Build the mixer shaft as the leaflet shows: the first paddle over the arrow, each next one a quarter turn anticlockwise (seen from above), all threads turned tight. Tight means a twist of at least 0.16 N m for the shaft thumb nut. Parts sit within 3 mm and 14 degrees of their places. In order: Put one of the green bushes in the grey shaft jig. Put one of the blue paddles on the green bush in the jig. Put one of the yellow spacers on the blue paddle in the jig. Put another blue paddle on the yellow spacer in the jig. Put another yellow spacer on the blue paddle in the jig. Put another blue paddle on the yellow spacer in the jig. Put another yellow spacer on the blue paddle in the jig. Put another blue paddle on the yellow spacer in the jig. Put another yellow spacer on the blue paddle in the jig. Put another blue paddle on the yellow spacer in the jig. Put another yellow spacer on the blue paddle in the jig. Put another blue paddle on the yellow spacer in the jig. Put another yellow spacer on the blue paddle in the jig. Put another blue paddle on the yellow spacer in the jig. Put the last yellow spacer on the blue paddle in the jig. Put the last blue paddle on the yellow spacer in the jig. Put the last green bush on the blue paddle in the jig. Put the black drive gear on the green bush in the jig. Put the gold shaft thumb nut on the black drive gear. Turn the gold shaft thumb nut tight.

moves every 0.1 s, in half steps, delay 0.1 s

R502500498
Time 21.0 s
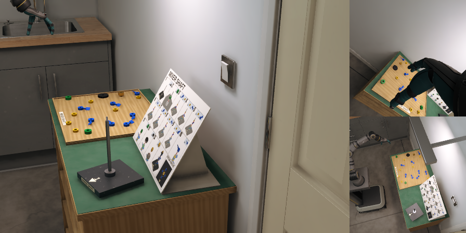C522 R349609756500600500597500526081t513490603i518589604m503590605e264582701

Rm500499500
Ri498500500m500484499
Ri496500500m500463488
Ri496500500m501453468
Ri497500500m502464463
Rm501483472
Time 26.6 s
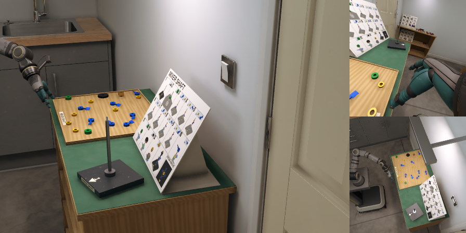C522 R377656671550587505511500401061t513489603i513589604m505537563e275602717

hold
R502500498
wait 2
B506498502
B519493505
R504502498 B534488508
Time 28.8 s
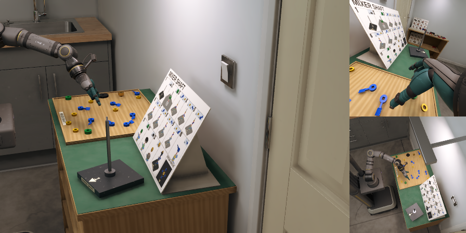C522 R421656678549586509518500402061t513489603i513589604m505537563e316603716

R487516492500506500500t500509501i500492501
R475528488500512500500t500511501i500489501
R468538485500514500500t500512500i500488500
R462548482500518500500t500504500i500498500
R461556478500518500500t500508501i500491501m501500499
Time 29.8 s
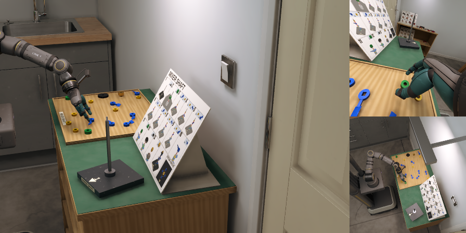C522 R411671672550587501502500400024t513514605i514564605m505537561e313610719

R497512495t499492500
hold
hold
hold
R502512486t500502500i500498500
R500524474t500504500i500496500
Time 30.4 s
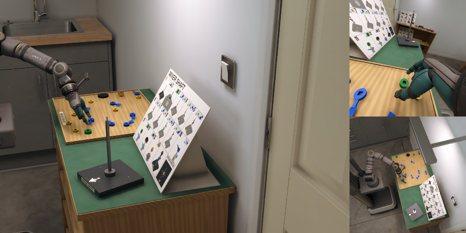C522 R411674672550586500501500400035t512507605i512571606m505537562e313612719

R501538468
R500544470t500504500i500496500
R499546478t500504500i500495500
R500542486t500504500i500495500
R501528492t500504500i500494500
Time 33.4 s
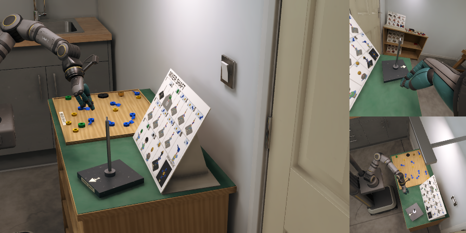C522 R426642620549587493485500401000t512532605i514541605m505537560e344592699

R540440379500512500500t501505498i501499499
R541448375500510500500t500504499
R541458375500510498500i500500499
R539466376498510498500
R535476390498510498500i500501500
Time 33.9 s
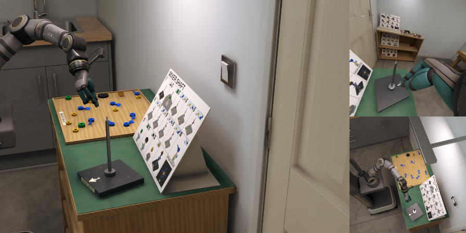C522 R433630596548587489478500403000t512532605i515541605m505537561e358591682

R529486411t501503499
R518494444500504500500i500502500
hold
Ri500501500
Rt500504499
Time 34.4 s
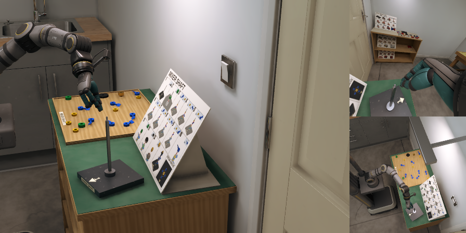C522 R439627579548587487473500404000t512532605i515541605m505537561e366594667

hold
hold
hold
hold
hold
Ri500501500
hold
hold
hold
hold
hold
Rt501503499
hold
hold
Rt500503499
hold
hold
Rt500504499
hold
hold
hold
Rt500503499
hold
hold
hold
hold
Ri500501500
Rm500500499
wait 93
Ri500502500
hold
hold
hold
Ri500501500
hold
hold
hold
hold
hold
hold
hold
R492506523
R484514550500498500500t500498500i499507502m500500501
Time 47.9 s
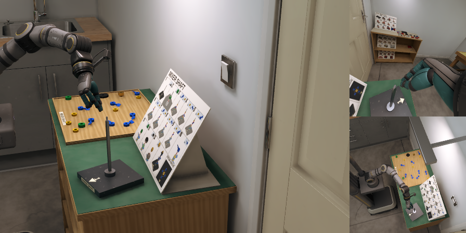C522 R439627579548587487473500404000t512532605i515541605m505537560e366594667

R473522585500496500500t500485501i498520503e466490582
R464528608500496500500t500475500i498529502m500500502
R457532623500496500500t500476499i498527499
R452534630500496500500i499518498
R452536632500494500500t501494499i500508497
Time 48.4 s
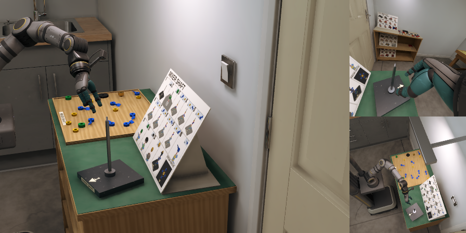C522 R433632597549586488475500403030t512509605i513568608m505537562e359592682

R452536632
R454538633502494502500
R454538633502492502500
R454540633502490502500
R454542631500486500500t500501500i500499500
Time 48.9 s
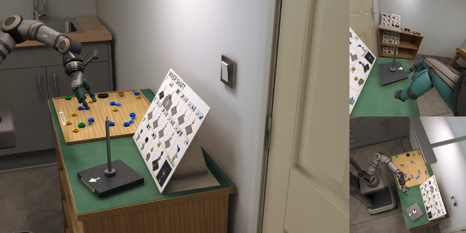C522 R423639624549587490480500402036t513506604i513573605m505537562e343594701

R454544629500484500500
R455546627500482500500
R455548627500478502500
R455550625500476502500
R455550625502474502500
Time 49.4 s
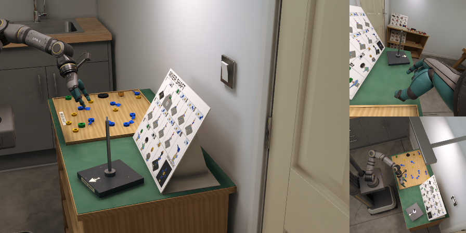C522 R414648651550586496492500400035t513507604i513572605m505537562e323599713

R457550625502474500500
R457552623502474500500
R458556621500474500500
R461566611500476502500
R465576596500480502500
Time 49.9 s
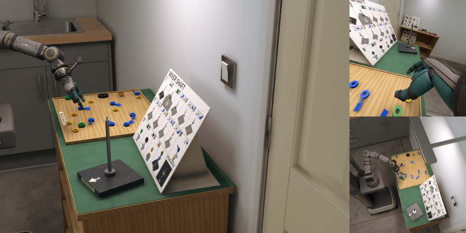C522 R405659676550586505510500401035t513507604i513572605m505537562e303605716

R476580563502484502500
R485574534
R494552511502494500500
hold
hold
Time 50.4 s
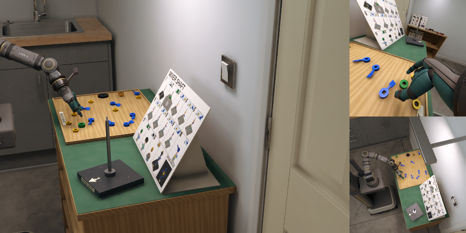C522 R401673687549586509519500402035t513507604i513572605m505537562e296611717

hold
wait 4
R504500499
hold
hold
hold
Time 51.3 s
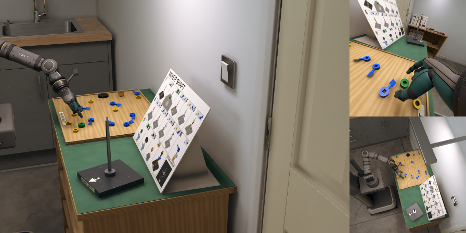C522 R401674687549586510519500402035t513507604i513572605m505537562e296611717

hold
R504510486t500505500i500495500
R506524475
R507538467t500505500i500495500
R505546468t500504500i500495500
R504546476t500504500i500495500
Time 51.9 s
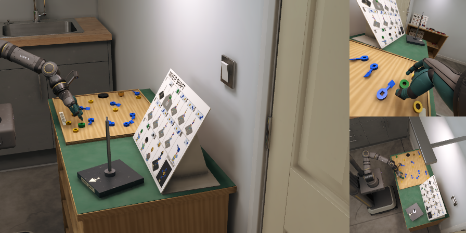C522 R402677684549586510519500402028t513511604i513567605m505537562e299611717

R502542486t500504500i500495500
R501530494t500504500i500495500
Rt500504500i500495500
Rt500504500i500495500
R502502498t499504500i499495500
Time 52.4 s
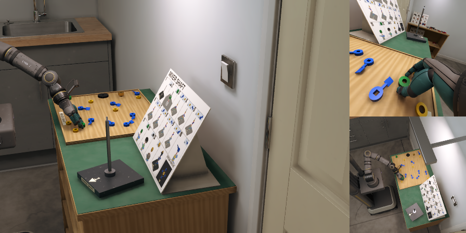C522 R402684682549586510519500402020t513516604i513560606m505537562e302613719

Rt499504500i499494500
Rt499504500i499493499
R502502500t500504500i500492499
R502496500t500504500i500494499
R503474496
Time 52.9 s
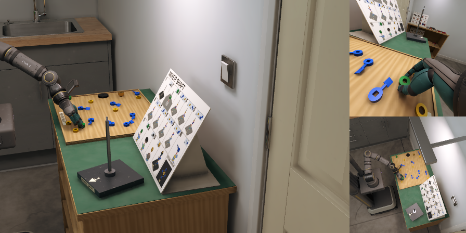C522 R402684681550586510519500402014t513520605i512556606m505537562e302613719

R506450489500502502500t500505499i501493498m500500497
R513428466500508500500t500504499i501495499
R521418442500512500500
R531414418500516500500m500500497
R537412400500520500500
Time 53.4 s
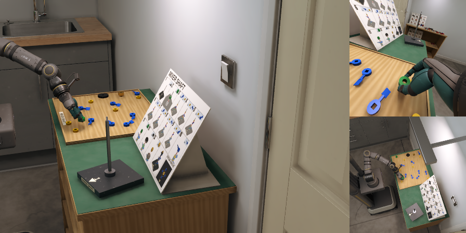C522 R404674677549587508516500401013t513520605i513555606m505537560e303608717

R540412393500522500500
R541414389500522500500
R541414389500522500500
R539414387500522500500
R541414387498522500500
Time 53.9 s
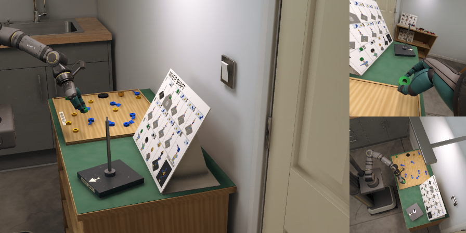C522 R411657657550587502502501400013t513520605i513555606m505537557e316600714

R542416385498522500500
R542422383498520500500
R544428379500520498500
R545434375500518498500
R545440373500516498500
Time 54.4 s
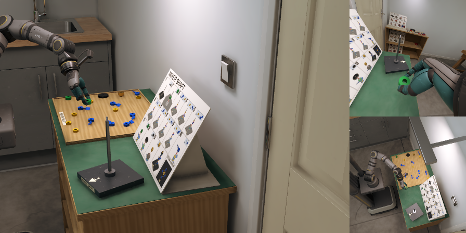C522 R419640634549587494488500401013t513520605i513555606m505537557e333594707

R546448371498514500500
R546454367498514500500
R548464366498512500500t501506499
R549470364500510498500i501495499m500500499
R549478364500508498500
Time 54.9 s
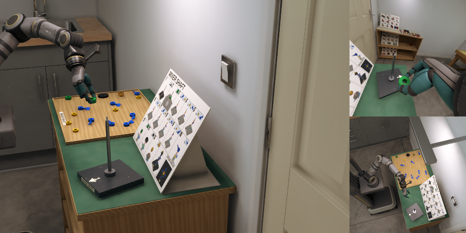C522 R429630608548587489477500403013t513520605i513555606m505537557e351591691

R548482368500506498500
R542490383i500494498m500500499
R534494406
R521498440498502498500
hold
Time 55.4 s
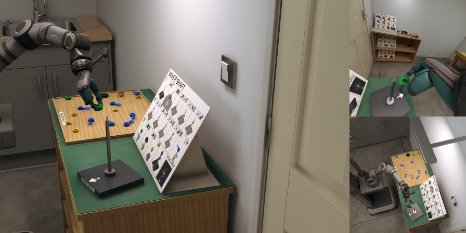C522 R437627582548587487473500404013t513520605i513555605m505537556e365593670

Rt500504499i501496499
hold
Rt500505499m500500501
hold
hold
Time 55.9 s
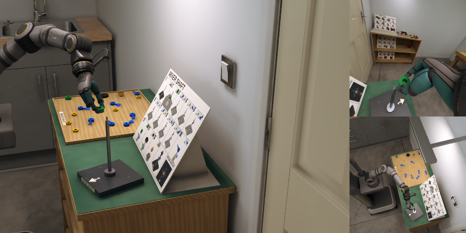C522 R439626579548586486472500404013t513520605i513555605m505537556e366594667

hold
hold
R500500502e506506503
hold
hold
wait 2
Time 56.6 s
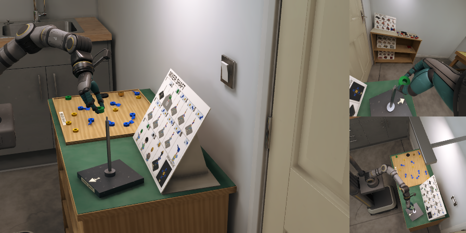C522 R439627579548587486472500404013t513520605i513555605m505537557e367595668

R518508503
R532516505
R534528503
R526536502
R512540502
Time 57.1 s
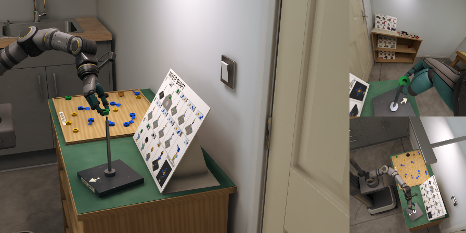C522 R443629579548586486472500404013t513520605i513555605m505537557e368597666

R506544501
R502556500
R500574500
R500596500
R500610500
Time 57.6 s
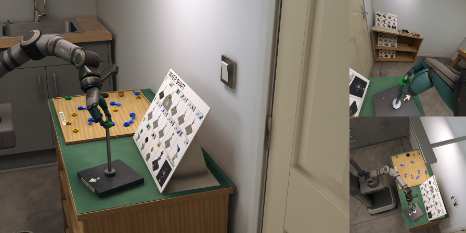C522 R444641580548586486472500404013t513520605i513555605m505537557e370601667

R500620502
R500622502
R500622502
R500616500
R500598500
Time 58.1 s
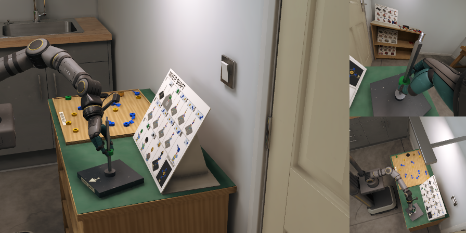C522 R444665580548586486472500404013t513521604i513556605m505537557e374609669

R500574500
R500546500
hold
hold
hold
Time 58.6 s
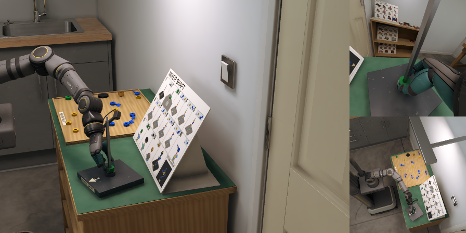C522 R444677580548586486472500404013t513521604i513556605m505537557e376616668

hold
R500498500t500502500i500498500
R500496500t499500500i500499500
Rt500499500i500501500
R498492500t500498500i500502500
R493482503t500498500i500502500
R483470506t500497500i500503500
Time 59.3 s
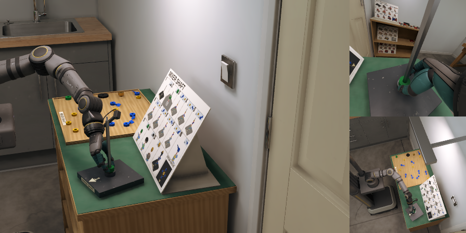C522 R444676580548586486472500404016t513519605i513558606m505537557e376615668

R461460518t500492500i500509500m500500502
R440460534500498500500t500490500i500511500m500500504
R437464559500496500500t500493500m500500504
R445470583500492500500m500500503e450452579
R470476609500490500500m500500502e447468587
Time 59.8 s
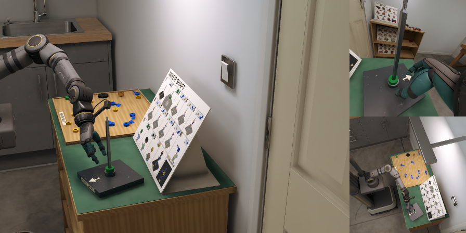C522 R435669586549586486474500404030t512510605i513569606m505537560e371606675

R489482626500488500500e444484591
R506486638500488500500e442496588
R511488641502486502500e441504586
R515488644502486502500e439510580
R515488644502486502500
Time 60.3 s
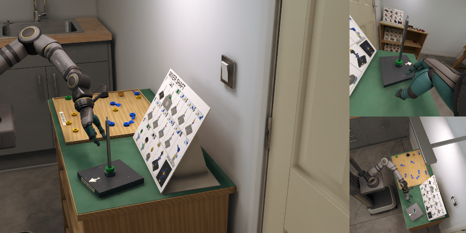C522 R434666612550586491482500402031t512509605i513569606m505537562e360603693

R515488644500484500500
R513490642500482500500
R515490642500478500500
R515494642500474500500
R515496642500468500500
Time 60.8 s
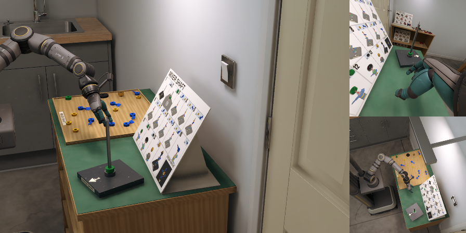C522 R436663641550586497494500400031t512509605i513569606m505537562e348605706

R515496642502464500500
R513498640502458500500
R514500636502454500500
R514504634500450500500
R517504632500450500500
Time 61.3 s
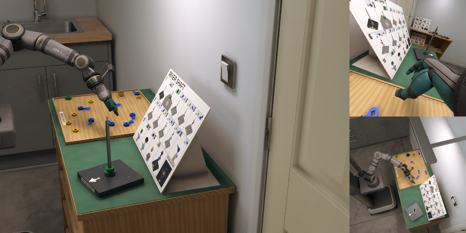C522 R439663670549586511521500402031t512509605i513569606m505537562e337604711

R517504630500450500500
R517502630502450500500
R515504630502450500500
R515508628502450500500
R517520616500452500500
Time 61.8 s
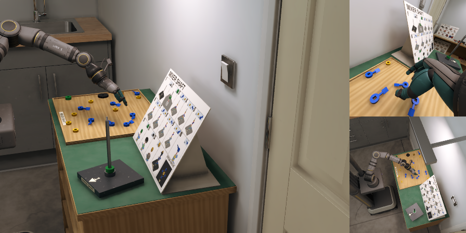C522 R442664697542587527553500415031t512509605i513569606m505537562e333600711

R519534600500458500500
R520548568500470500500
R516554541502480500500
R512542516
R505524505
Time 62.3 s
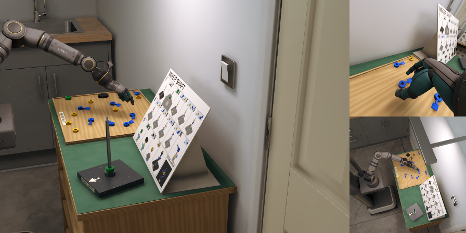C522 R446672713535587536572500430031t512509605i513569606m505537562e337600709

hold
R500502498
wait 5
R501498496
hold
hold
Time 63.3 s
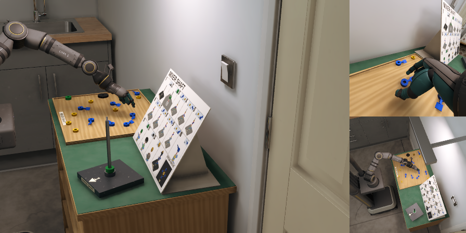C522 R446674714534586537572500431031t512509605i513569606m505537562e339601709

hold
hold
R512510490t500505500i500496500
R521520483
R526536476t500505500
R524542477t500504500i500495500
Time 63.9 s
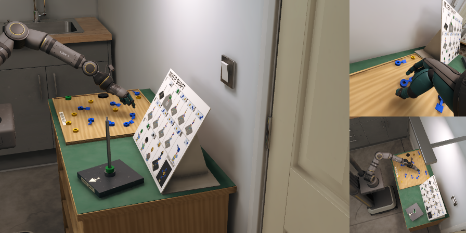C522 R447675713534587537572500431027t512512605i513567606m505537562e340601708

R517546482t500504500i500494500
R510542489t500504500i500494500
R505528495t500504500i500493500
Rt500505500i500493500
Rt500505500i500493500
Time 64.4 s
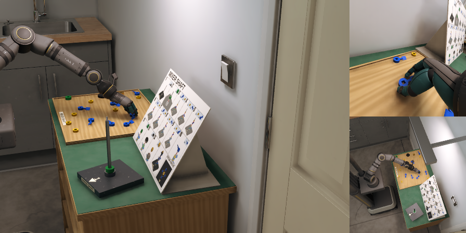C522 R450683710534587537573500431018t513518605i513559606m505537562e346605707

Rt500505500i500493500
Rt500506500i501492500
Rt500503499i501495498
R500500500t500506498i501492497m500500498
R500496500m500500497
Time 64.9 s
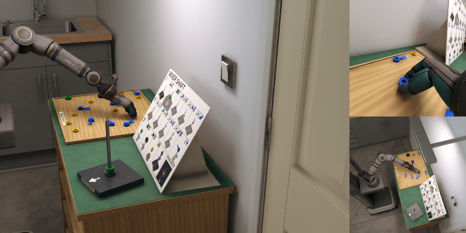C522 R451684709535586537572500431012t513521605i513553607m505537562e346605707

R499474496i500494498
R500452488498502500500t500505499i500496499m500500497
R497436465498508500500
R494432443500514500500
R491432414500522500500
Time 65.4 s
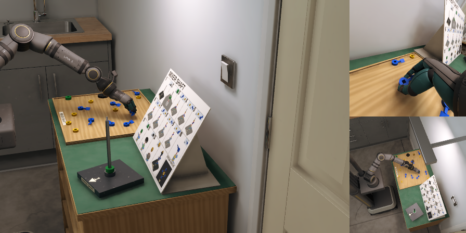C522 R450678708535587536572500430012t513520605i513553606m506537558e344602707

R488432393500528500500
R488434381500530500500
R486436375500532500500
R486436375500532500500
R486436375500532500500
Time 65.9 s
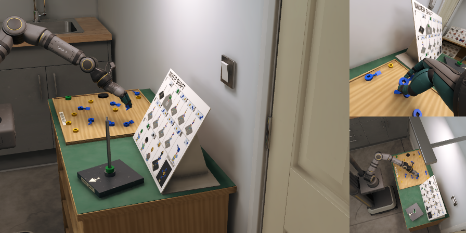C522 R448665688541586529558500419012t513520604i513553606m506537558e341594703

R486436377500532500500
R486436375500532502500
R488436375500532500500
R488436375500532500500
R488436375500532500500
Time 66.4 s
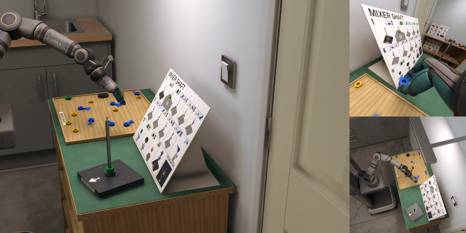C522 R446652662546587520539500408012t513520604i513553606m506537558e340589699

R486438375498532500500e523498483
R486440375498532502500
R486444375498532500500
R487448371500534500500
R487452369500534500500
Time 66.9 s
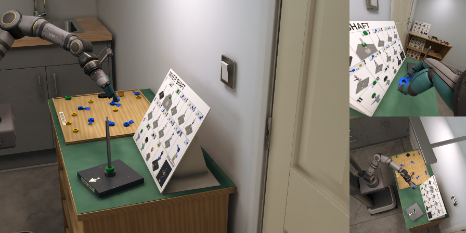C522 R443639637549587509518500402012t513520604i513553606m506537558e344588695

R486458366500534500500
R486464366500532500500
R486468366500532500500
R488472365500532500500
R488478365500532500500
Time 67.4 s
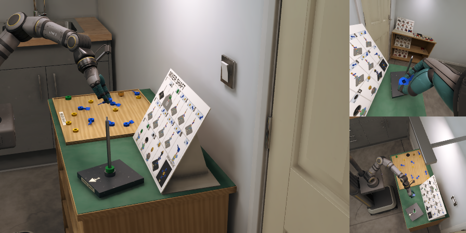C522 R440631610550587498495500400012t513520604i513553606m506537558e354589686

R488484367498532500500
R487488385498528500500
R490494407498522500500
R494496443
R498498471500506500500
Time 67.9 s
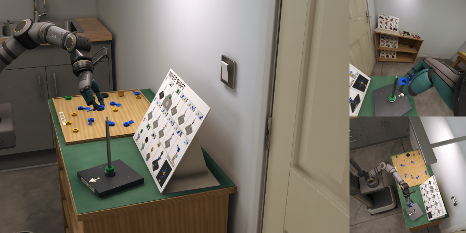C522 R438628585548587487475500403012t513520604i513553606m506537558e364593673

hold
hold
hold
R500500500
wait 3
R519502495
R534506489500502500500
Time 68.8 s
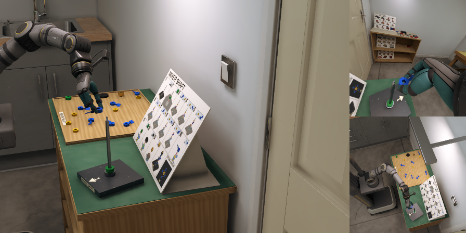C522 R437628581548587486472500404012t513520604i513553606m506537558e365594670

R540516488
R532526489
R519534495
R509540497
R504550499
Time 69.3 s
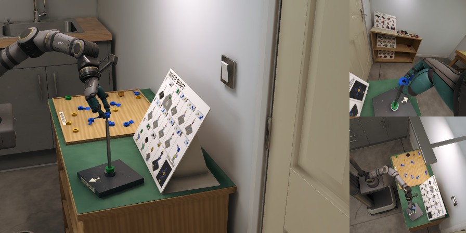C522 R443632579548587486471500404012t513520604i513553606m506537558e369598666

R502562500
R500582500
R500602500
R500616500e520546513
R500620500
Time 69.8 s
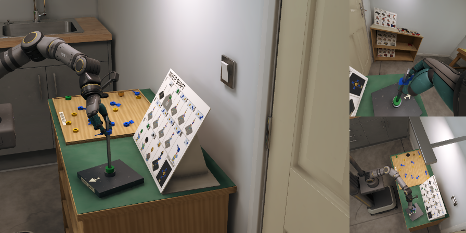C522 R444647579548587486471500404012t513521604i513553606m506537558e371602667

R500620500
R500614500
R500598500
R500574500
R500546500
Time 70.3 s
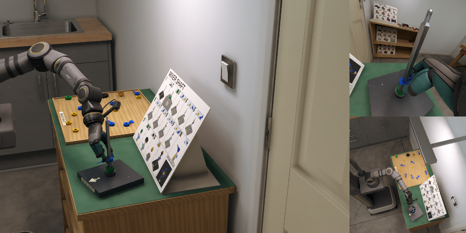C522 R444670579548587486471500404012t513521604i513553606m506537558e375612669

hold
hold
R500500500
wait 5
R500498502
hold
